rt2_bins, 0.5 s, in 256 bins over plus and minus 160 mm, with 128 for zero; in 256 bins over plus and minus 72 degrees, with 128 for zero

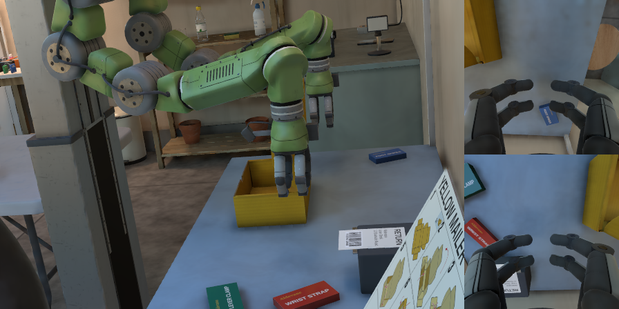R 456 -288 124, 0 0 -100, 0 100 0, 24, tips 18 -20 131, 18 20 130, -18 20 131, -18 -20 130. L 477 187 111, 0 0 -100, -4 100 0, 24, tips 18 20 130, 18 -20 131, -18 -20 130, -18 20 131. Base. Camera 625 -1457 594, -22 93 -30, 97 19 -13

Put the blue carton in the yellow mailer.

0 126 127 129 128 128 128 206 128 128 128 128 128 128 128 128 128 128 128 128 126 127 129 128 128 128 206 128 128 128 128 128 128 128 128 128 128 128 128 141 133 128
